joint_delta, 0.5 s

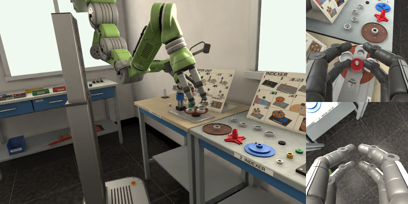R joints 70 25 19 85 135 144 169, 316 -696 299, 29 -22 -93, -36 -93 10, 4, tips 18 -10 147, 18 10 147, -18 10 147, -18 -10 147. L joints -12 -18 64 43 67 -67 46, 570 -67 182, 39 -72 -57, -87 -50 3, 19, tips 19 18 147, 18 -17 147, -18 -17 147, -18 17 147. Torso joints 831. Base. Camera 63 -1243 455, 20 94 -26, 97 -23 -8

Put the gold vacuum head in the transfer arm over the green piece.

R500499501501499501499499t500500500i500500499m500500499r500500500 L501499500500500499500524t500512500i500488500m500504494r500496494 B500500500
